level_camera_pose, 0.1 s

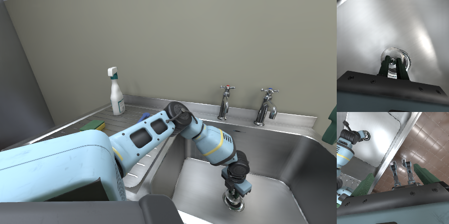R 229 87 77, 0 100 0, 42 0 -91, 110. L 303 584 386, 17 98 7, 43 0 -90, 19. Camera 1226, 0 41 91, 100 0 0
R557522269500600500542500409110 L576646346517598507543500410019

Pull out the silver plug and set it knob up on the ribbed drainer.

L576644346517598507543500410000
